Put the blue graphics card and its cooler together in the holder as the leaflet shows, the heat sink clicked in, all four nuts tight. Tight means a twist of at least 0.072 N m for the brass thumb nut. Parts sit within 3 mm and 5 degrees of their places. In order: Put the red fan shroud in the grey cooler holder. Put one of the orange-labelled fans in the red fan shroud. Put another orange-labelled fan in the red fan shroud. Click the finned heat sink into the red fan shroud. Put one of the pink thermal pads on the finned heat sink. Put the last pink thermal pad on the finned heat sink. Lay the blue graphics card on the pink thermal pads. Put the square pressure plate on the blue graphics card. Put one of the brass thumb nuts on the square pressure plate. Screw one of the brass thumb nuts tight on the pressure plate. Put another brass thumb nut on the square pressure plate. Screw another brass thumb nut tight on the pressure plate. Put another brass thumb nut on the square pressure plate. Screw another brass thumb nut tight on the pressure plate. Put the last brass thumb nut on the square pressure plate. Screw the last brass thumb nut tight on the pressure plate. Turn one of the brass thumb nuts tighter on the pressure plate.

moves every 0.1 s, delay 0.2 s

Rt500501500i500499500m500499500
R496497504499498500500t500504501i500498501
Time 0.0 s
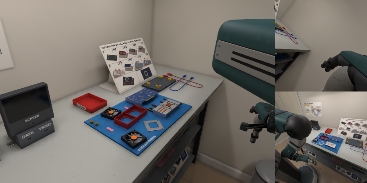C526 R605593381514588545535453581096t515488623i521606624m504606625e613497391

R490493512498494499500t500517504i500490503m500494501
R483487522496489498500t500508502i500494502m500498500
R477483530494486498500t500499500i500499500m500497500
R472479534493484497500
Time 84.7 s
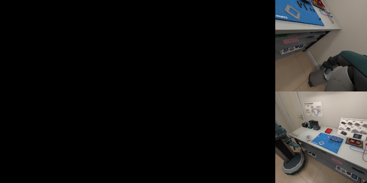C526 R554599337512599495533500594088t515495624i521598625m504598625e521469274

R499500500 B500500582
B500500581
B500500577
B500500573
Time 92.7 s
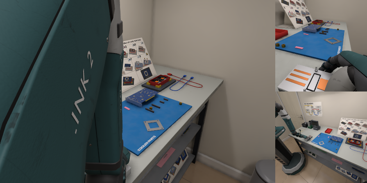C526 R480615355453579539565500576070t515505624i522590626m505590625e488488302

Rt500494500
hold
Rt500501500
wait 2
R500489500
R500476500
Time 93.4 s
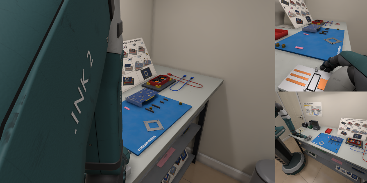C526 R480615355453579539565500576088t515495625i522598626m505599625e488488302

R499467499
R497466498500499499500
R489469497499495498500
R480476495499492496500
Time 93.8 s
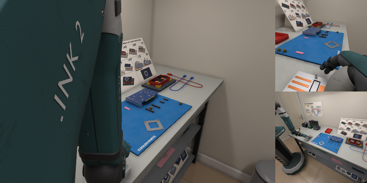C526 R480607354453579539565500576088t515495624i522598626m505599625e488480296

R470486491498488494500
R464495489498485493500
R460500488498484493500
R459501488498484493500
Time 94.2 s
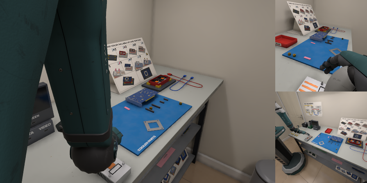C526 R473597352454582533556498583088t515495624i522598626m505599625e484471287

R459501487498483493500
R460500485499483492500
R461500484499483493500
R462500483499483493500
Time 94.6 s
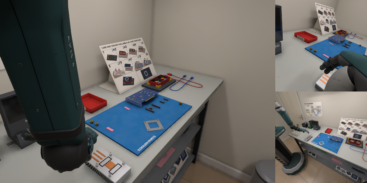C526 R457597346457588520535495593088t515495624i522598626m505599625e476469285

R462500482499483493500
R463500480500483493500
R464501479500483493500
R465501478500483493500
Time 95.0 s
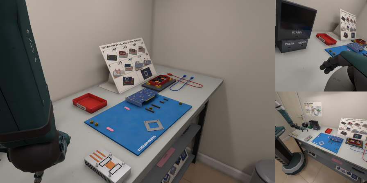C526 R442598339464593510511494599088t515495624i522598626m505599625e469468281

R466500477500483493500
R467500476500483494500
R468500475501483494500
R469501474501483494500
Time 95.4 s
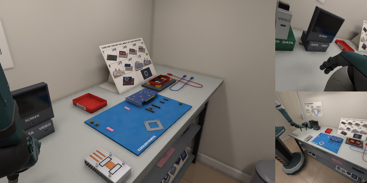C526 R429598330473596502486494599088t515495624i522598626m505599625e463467277

R471501473501483494500
R472501472501483494500
R473500471501483494500
R474500471501483494500
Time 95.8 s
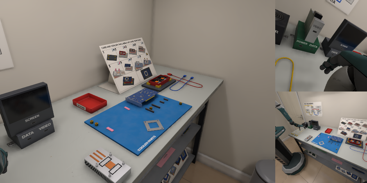C526 R417599320482598499462494592088t515495624i522598626m505599625e457466272

R475501470501483494500
R476501470502483494500
R477501471502484495500
R478500473502485496500
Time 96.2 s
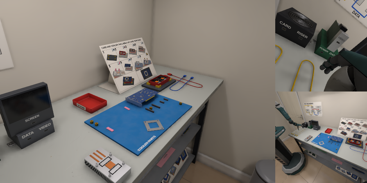C526 R408599308492600497440497580088t515495624i522598626m505599625e452465267

R483500478501488496500
R488500484501491497500
R493500491
R497500495500498500500
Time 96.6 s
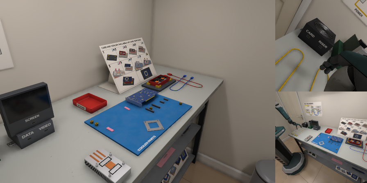C526 R400599298499600500425500566088t515495624i522598626m505599625e448464262

R499500498
hold
hold
B500500493
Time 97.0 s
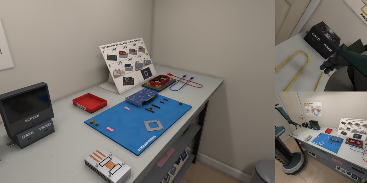C526 R398599296500600500422500562088t515495624i522598626m505599625e447464261

B500500479
B500500463
R501500501 B500500450
B500500439
B500500430
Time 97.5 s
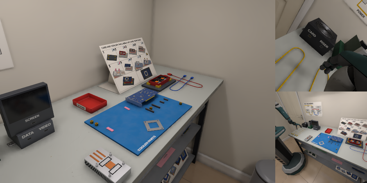C526 R402599300500600500425500566088t515495624i522598626m505599625e450464263

R501500500 B500500424
B500500423
R501500500500501500500 B500500425
B500500430
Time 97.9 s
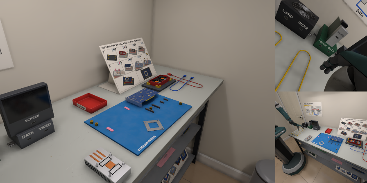C526 R420599314500600500439500579088t515495624i522598626m505599625e460464269

R500500500500500500500 B500500438
B500500448
B500500462
B500500476
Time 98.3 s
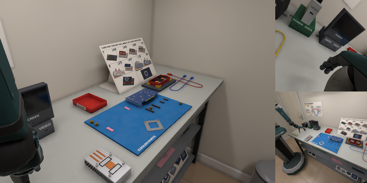C526 R442599325500600500457500590088t515495624i522598626m505599625e471464273

R499500500
B504500499
B509500502
B515500501
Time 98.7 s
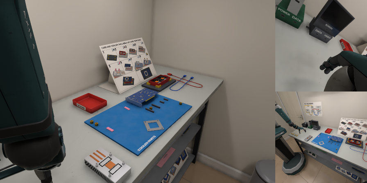C526 R451599328500600500464500593088t515495624i522598626m505599625e476465274

B520500501
B526500500
B532500500
B537500500
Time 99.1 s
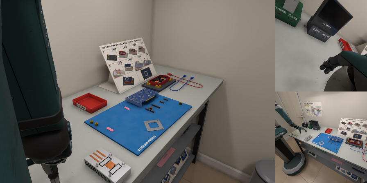C526 R454599333500600500464500593088t515495624i522598626m505599625e479465278

B542500500
B547500500
B551500500
B556500500
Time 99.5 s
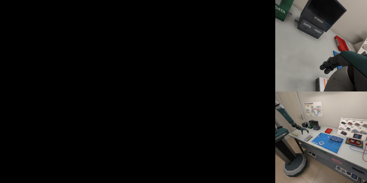C526 R463599344500600500464500593088t515495624i522598626m505599625e488465290

B560500500
B564500501
B566500501
B569500500
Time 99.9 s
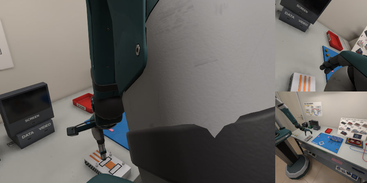C526 R476599363500600500464500593088t515495624i522598626m505599625e501465308

B572500500
B574500500
B576500500
B577500500
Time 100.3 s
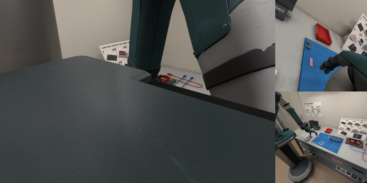C526 R493599385500600500464500593088t515495624i522598626m505599625e518465331

B578500500
B577500500
B577500500
B577500500
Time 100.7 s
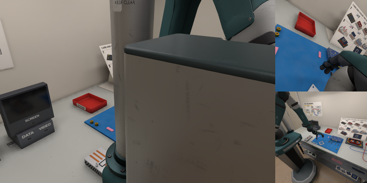C526 R512599411500600500464500593088t515495624i522598626m505599625e538465356

B577500500
B575500500
B573500501
B570500501
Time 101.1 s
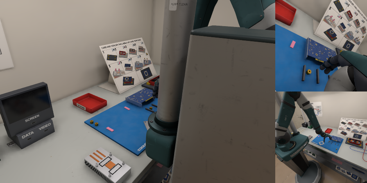C526 R532599437500600500464500593088t515495624i522598626m505599625e557465382

B568500500
B565500500
B562500500
B558500500
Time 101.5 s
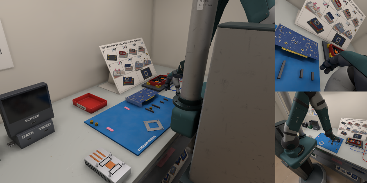C526 R549599460500600500464500593088t515495624i522598626m505599625e574465405

B554500500
B550500500
B545500500
B540500500
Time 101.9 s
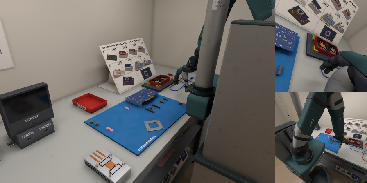C526 R564599480500600500464500593088t515495624i522598626m505599625e589465425

B534500500
B530500500
B524500500
B519500500
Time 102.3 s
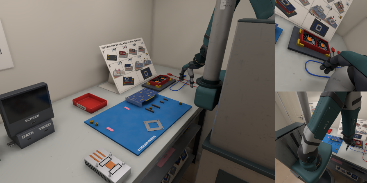C526 R574599494500600500464500593088t515495624i522598626m505599625e599465439

B512500500
B507500500
B502500503
B500500510
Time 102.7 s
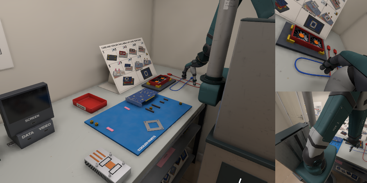C526 R579600500500600500464500593088t515495624i522598626m505599625e604465445

B499500521
R499500499 B500500533
B500500544
B500500554
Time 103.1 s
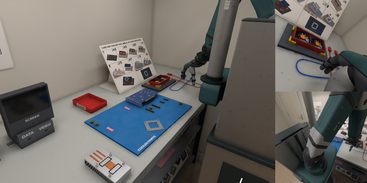C526 R576599499500600500461500592088t515495624i522598626m505599625e603465446

B500500563
R499499499 B500500570
B500500575
B500500579
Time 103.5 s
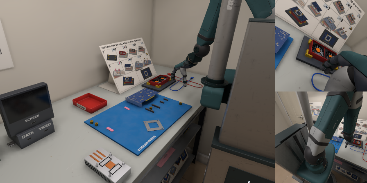C526 R560599493500600500448500585088t515495624i522598626m505599625e595465443

B500500581
R500500500 B500500583
B500500582
B500500579
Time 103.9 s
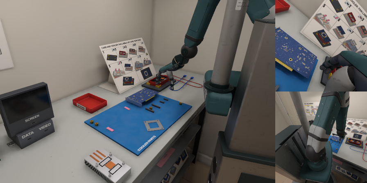C526 R538599478500600500430500572088t515495624i522598626m505599625e583464437

B500500575
B500500570
B500500562
B500500553
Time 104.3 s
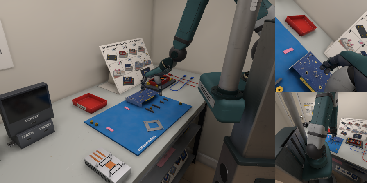C526 R519599458500600500416500554088t515495624i522598626m505599625e572465429

B500500544
R501500501 B500500533
B500500522
B500500510
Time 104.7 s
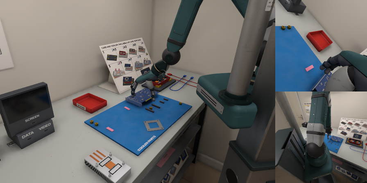C526 R509599442500600500408500540088t515495624i522598626m505599625e566465422

hold
hold
R496500492501496500500 B500500500
R491500483503491500500
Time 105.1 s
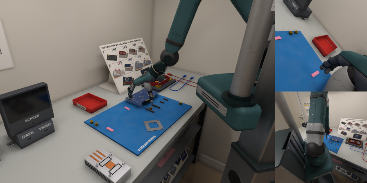C526 R507599438500600500407500536088t515495624i522598626m505599625e564465420

R486500474504487500500
R483500469505484500500
R481499465506483500500
R481499463506483501500
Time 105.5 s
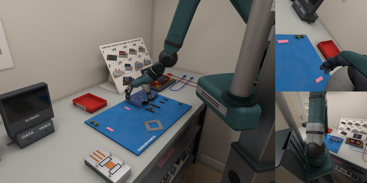C526 R504599432500600504403499525088t515495624i522598626m505599625e563465417

R481500461506482501500
R481500461506482501500
R482500460506483501500
R483499459505483501500
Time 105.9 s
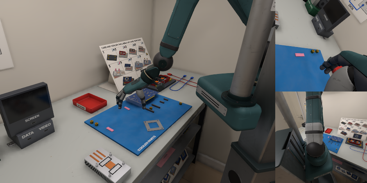C526 R496599418498599512400498500088t515495624i522598626m505599625e560466410

R485499457506483502500
R487499456506482502500
R490500455506482502500
R491500455506483503500
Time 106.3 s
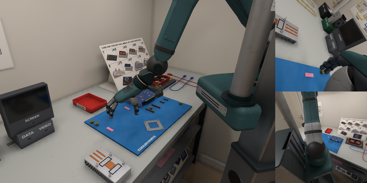C526 R489599403492598520403497475088t515495624i522598626m505599625e557468403

R493500454505483503500
R494500453505483503500
R495500452506482503500
R495500451506482503500
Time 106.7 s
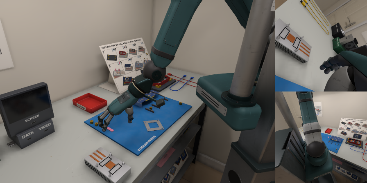C526 R484599385483595525413498451088t515495624i522598626m505599625e555470394

R496500452505484503500
R497500456504485503500
R498500464504488503500
R498500473503491503500
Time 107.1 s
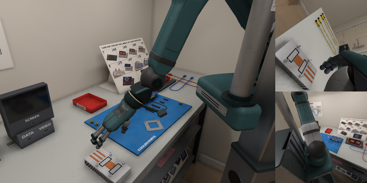C526 R481599366473592528428499431088t515495624i522598626m505599625e555472386

R499500484501495502500
hold
hold
hold
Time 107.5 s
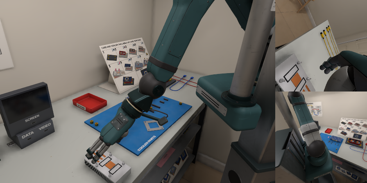C526 R480599355466590528438500422088t515495624i522598626m505599625e554474381

hold
R501512500
R501525500500500499500
R501529499
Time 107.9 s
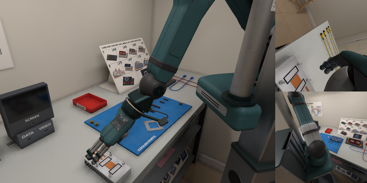C526 R480599354465590528438500422088t515495624i522598626m505599625e554474380

R501525499
R501522500
R501519500
R500512500
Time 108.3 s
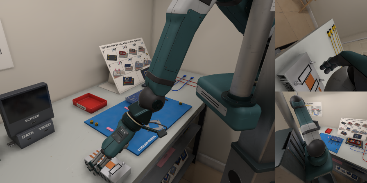C526 R481610354466590528438501422088t515495624i522598626m505599625e549481378

hold
hold
hold
Rt500505500i500496500m500495500
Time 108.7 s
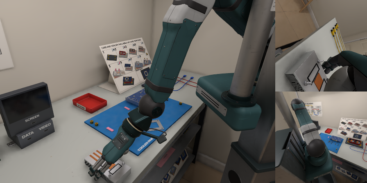C526 R481615354466590528438501422088t515495624i522598626m505599625e546485377

hold
Ri500496500m500495500
Rt500504500i500497500m500495500
Rt500504500i500496500m500495500
Rt500504500m500495500
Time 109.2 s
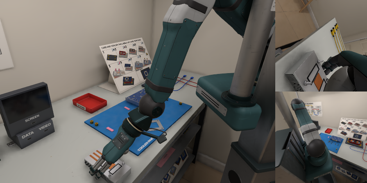C526 R481615354466590528438501422079t515500625i521594626m505594625e546485377

Rt500504500i500497500m500495500
Rt500504500i500497500m500495500
Rt500504500i500496500m499500500
Rt500499500
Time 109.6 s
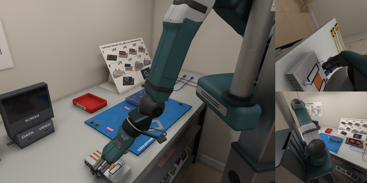C526 R481615354466590528438501422069t515505625i521589626m505588625e546484377

Rt500499500i500501500m500499500
Rt500511500i499494500m500495500
Rt501523498i499487499m500491499
Rt502531496i499481499m500489498
Rt502529496
Rt502530495i500480498m500487498
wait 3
R500499500498503499500t501528497i499483499m500489499
R500499500496505497500t501524497i500485499m500490499
R499499501495508495500t502521498i500487499m500491499
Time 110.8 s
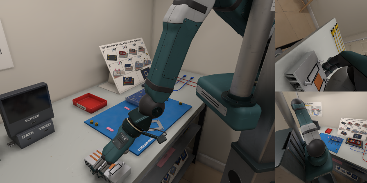C526 R481615354466590528437501422064t515508624i521586625m504587625e546485377

R499499501494509494500t502519498i500489499m500492499
R499499501494509494500t502518499i499490500
R499499501494509495500t502517499m500493499
R499499500495508496500t502516499i500491500
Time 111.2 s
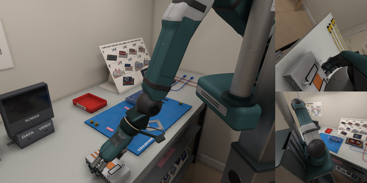C526 R481615354476594524429500429065t514507624i521587625m504587625e546484378

R499499500496506497500i500491500
hold
Rt502515500
hold
